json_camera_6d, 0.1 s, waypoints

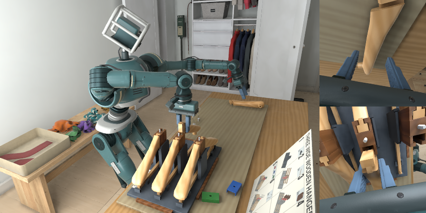R 99 90 1024, 5 92 39, -88 -14 45, 24. L 543 -71 1586, 41 88 23, 47 -42 78, 54. Base. Camera 678, -6 -92 -40
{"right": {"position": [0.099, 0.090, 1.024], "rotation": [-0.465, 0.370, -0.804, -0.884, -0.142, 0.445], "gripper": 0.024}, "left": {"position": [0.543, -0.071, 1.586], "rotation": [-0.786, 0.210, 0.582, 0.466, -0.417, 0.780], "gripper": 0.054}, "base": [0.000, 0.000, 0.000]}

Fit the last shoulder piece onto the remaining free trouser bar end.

{"right": {"position": [0.099, 0.096, 1.026], "rotation": [-0.456, 0.373, -0.808, -0.888, -0.133, 0.439], "gripper": 0.000}, "left": {"position": [0.548, -0.058, 1.589], "rotation": [-0.790, 0.203, 0.578, 0.463, -0.419, 0.781], "gripper": 0.054}, "base": [0.000, 0.000, 0.000]}
